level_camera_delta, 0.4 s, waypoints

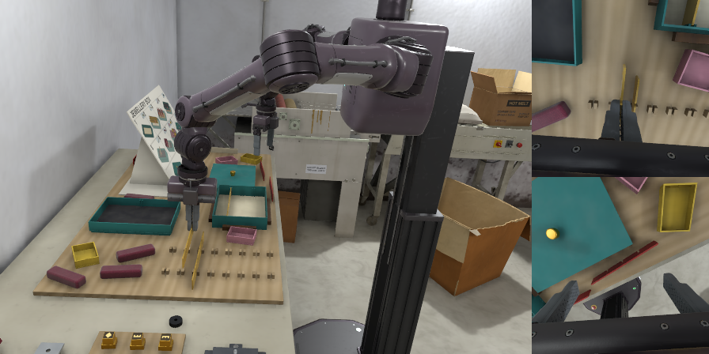R 21 477 1424, 0 100 0, 38 0 93, 110. L -148 518 913, -1 100 1, 100 1 2, 2. Base. Camera 592, 2 38 92, 100 -6 0

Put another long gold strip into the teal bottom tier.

R500500501 L559463640499500499498 B500500500
